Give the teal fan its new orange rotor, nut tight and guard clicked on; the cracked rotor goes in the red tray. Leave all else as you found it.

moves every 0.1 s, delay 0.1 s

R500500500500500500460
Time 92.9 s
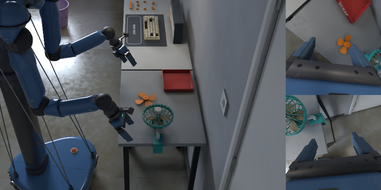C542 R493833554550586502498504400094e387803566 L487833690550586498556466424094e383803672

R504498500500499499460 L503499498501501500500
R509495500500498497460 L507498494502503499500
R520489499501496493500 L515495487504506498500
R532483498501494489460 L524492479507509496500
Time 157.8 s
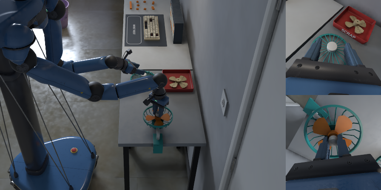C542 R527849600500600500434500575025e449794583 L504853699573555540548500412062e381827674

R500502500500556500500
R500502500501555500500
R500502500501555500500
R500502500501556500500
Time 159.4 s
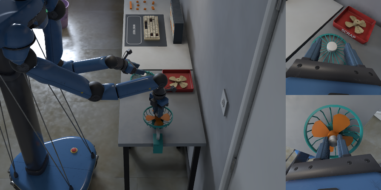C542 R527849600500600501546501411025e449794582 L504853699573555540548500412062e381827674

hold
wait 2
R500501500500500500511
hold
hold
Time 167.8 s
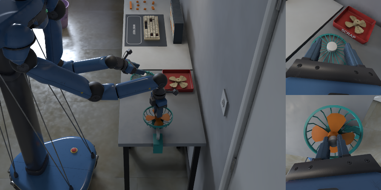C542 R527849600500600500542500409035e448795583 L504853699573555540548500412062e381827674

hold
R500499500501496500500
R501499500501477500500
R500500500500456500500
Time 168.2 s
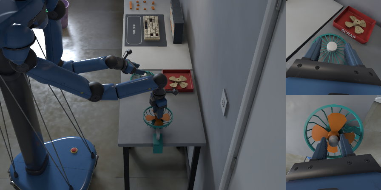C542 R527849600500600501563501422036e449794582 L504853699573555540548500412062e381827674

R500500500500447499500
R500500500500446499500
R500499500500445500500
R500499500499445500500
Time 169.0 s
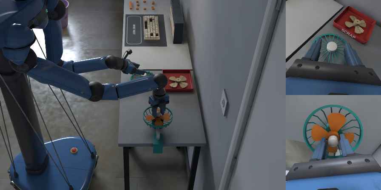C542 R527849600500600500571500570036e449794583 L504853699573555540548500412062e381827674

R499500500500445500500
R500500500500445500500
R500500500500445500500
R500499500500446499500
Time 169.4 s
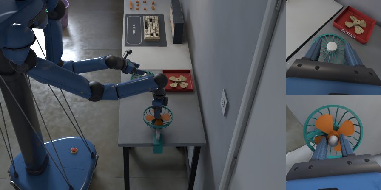C542 R527849600500600500495500600036e449794583 L504853699573555540548500412062e381827674

R500500500500446500500
R500500500500445500500
R500499500500445500500
R499500500500445500500
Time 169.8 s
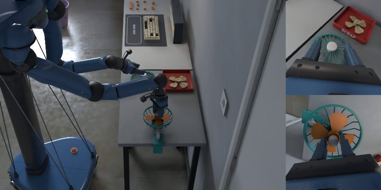C542 R527849600500600500430500571036e449794582 L504853699573555540548500412062e381827674

R500500500500445500500
R500500500500445499500
R500499500500446499500
R499500500500446500500
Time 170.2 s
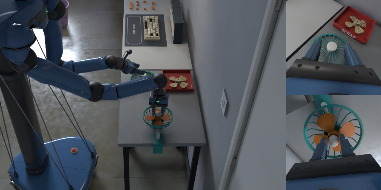C542 R527849600500600500401500485036e448795582 L504853699573555540548500412062e381827674

R500499500500445500500
R500499500500445500500
R500500500500445500500
R500500500500445499500
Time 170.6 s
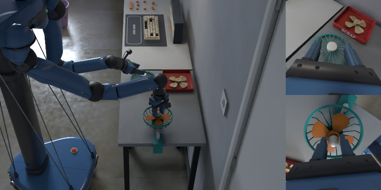C542 R527849600500600500445500417036e449794583 L504853699573555540548500412062e381827674

R500500500500446499500
R499500500500449500500
R500499500500468500500
hold
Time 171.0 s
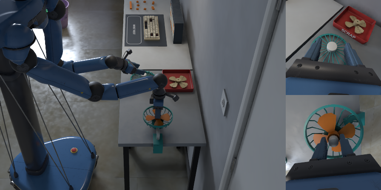C542 R527849600500600500500500400036e449794583 L504853699573555540548500412062e381827674

hold
R500500500500500500464
hold
hold
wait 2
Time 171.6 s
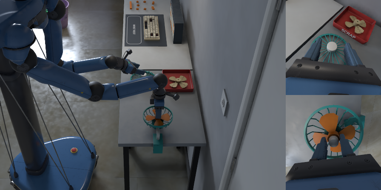C542 R527849600500600500501500400026e449794582 L504853699573555540548500412062e381827674

hold
R499500500500504500500
R499500500500523500500
R499500500500544500500
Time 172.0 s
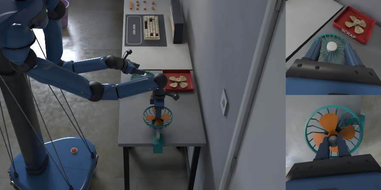C542 R527849600500600500494500400025e449794582 L504853699573555540548500412062e381827674

R499500500500553500500
R499500500500555500500
R499500501500555500500
R500500501500554500500
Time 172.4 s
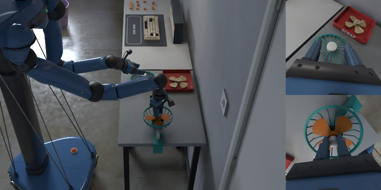C542 R527849600500600500424500435025e448795582 L504853699573555540548500412062e381827674

R500500501500555500500
R500500501500555500500
R500500501501555500500
R500500501501555500500
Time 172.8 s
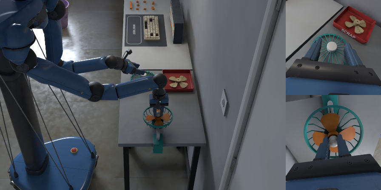C542 R527849600500600500403500523025e448795582 L504853699573555540548500412062e381827674

R500500501500555500500
R500500501501555500500
R500500501501554500500
R500500501501555500500
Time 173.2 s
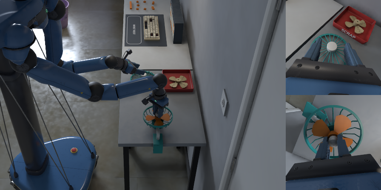C542 R527850600500600500443500582025e448795583 L504853699573555540548500412062e381827674

R501500501501555500500
R501500500501555500500
R501500500501555500500
R501500500501555500500
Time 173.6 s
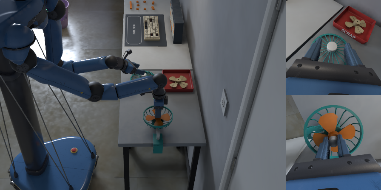C542 R526850600500600500533500595025e449794583 L504853699573555540548500412062e381827674

R501500500501555500500
R501500500501555500500
R501500500501555500500
R500500500501555500500
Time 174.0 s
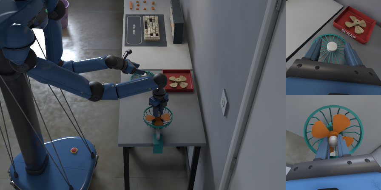C542 R527850600500600500587500548025e449794583 L504853699573555540548500412062e381827674

R500500500500555499500
R500500500500555499500
R500500500500555500500
R500500500500555500500
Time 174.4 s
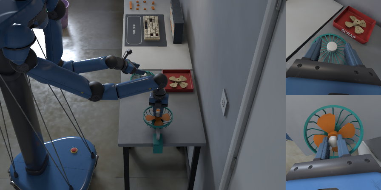C542 R527850600500600500594501467025e449794583 L504853699573555540548500412062e381827674

R500500500500554499500
R500500500500551500500
R500500500500532500500
hold
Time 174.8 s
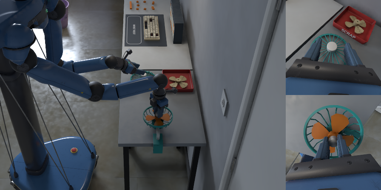C542 R527850600500600501545501411025e449794582 L504853699573555540548500412062e381827674

hold
hold
R499500500500500500511
hold
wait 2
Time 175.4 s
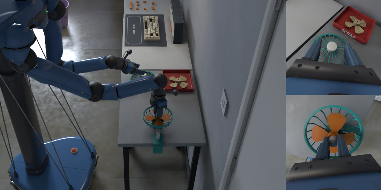C542 R527850600500600501542501409025e449794582 L504853699573555540548500412062e381827674

R500499500
hold
R500500500500488500500
R500500500500466500500
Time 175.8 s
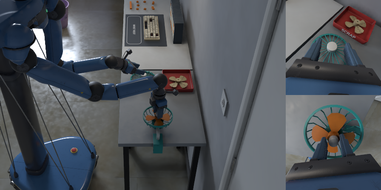C542 R527850600500600501549501413036e449794582 L504853699573555540548500412062e381827674

R500499500500450499500
R500499500500446499500
R499500500500445500500
R500500500500445500500
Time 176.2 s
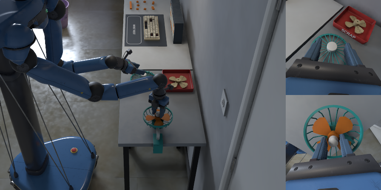C542 R527850600500600500596500473036e449795582 L504853699573555540548500412062e381827674

R500500500500445500500
R500500500500445500500
R500499500500445500500
R500499500500445499500
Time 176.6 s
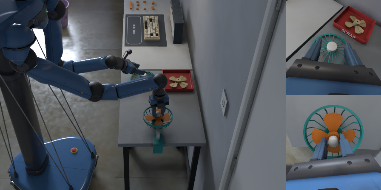C542 R527850600500600500584500554036e449794583 L504853699573555540548500412062e381827674

R500500500500445499500
R500500500500446500500
R500499500500446500500
R499500500500445500500
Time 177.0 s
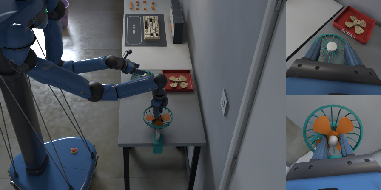C542 R527849600500600501517499599036e449794582 L504853699573555540548500412062e381827674

R499500500500445500500
R500500500500445500500
R500499500500445499500
R500499500500446499500
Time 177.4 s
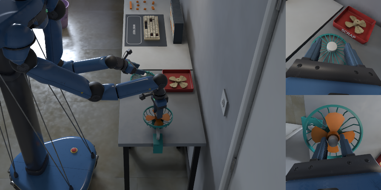C542 R527850600500600501438499578036e449795582 L504853699573555540548500412062e381827674

R500500500499445500500
R500500500499445500500
R500500500500446500500
R500500500500446500500
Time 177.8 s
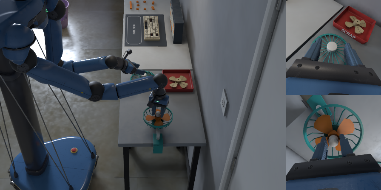C542 R527850600500600500401500516036e449794583 L504853699573555540548500412062e381827674

R500499500500445499500
R499499500500445499500
R499500500500445500500
R500500500500445500500
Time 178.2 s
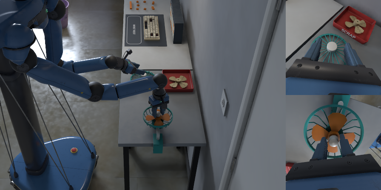C542 R527850600500600500429500430036e448795583 L504853699573555540548500412062e381827674

R500500500500446500500
R500500500500445500500
R500499500500458500500
R500499500500480500500
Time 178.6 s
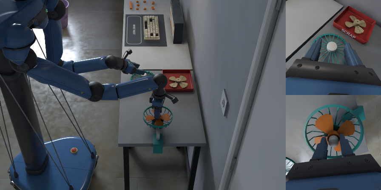C542 R527850600500600500497500400036e449794583 L504853699573555540548500412062e381827674

hold
hold
R500500500500500500464
hold
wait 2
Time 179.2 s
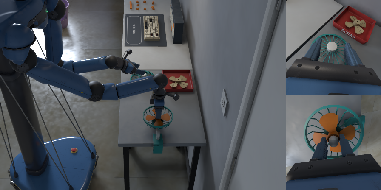C542 R527850600500600500502500400036e449794583 L504853699573555540548500412062e381827674

hold
hold
hold
hold
R499499500500513500500
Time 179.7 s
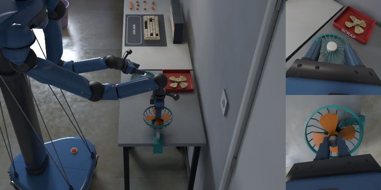C542 R527850600500600500501500400024e449794583 L504853699573555540548500412062e381827674

R499500500500535500500
R499500500500550500500
R500500500500554500500
R500500500500555500500
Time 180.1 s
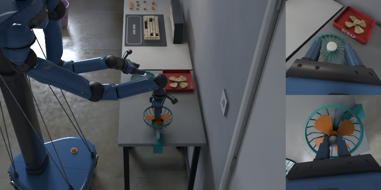C542 R527850600500600500448500414024e449794582 L504853699573555540548500412062e381827674

R500500501500555500500
R500500501500554500500
R500500501500554500500
R500500501500555500500
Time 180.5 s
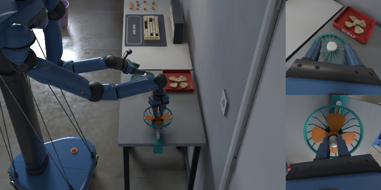C542 R527850600500600500402500481024e449794582 L504853699573555540548500412062e381827674

R500500501500555500500
R500500501501555500500
R500500501501555500500
R500500501500555501500
